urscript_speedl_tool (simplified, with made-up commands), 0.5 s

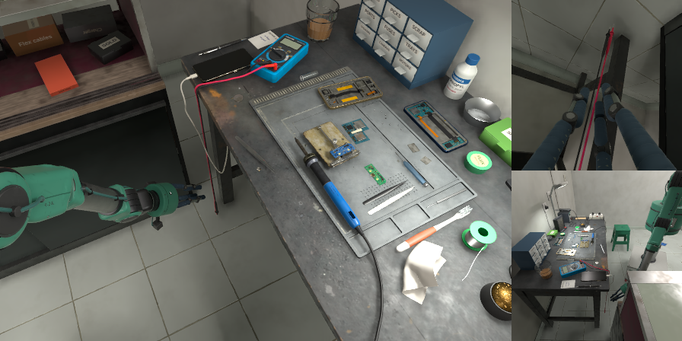R -197 1072 674, 55 64 53, -75 66 -2, 27. Camera 1395, 0 81 58, 100 0 0

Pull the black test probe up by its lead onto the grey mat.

speedl(in_tool([0.034, 0.058, 0.057, 0.00, 0.00, 0.00]), a=5)
rq_move(202)
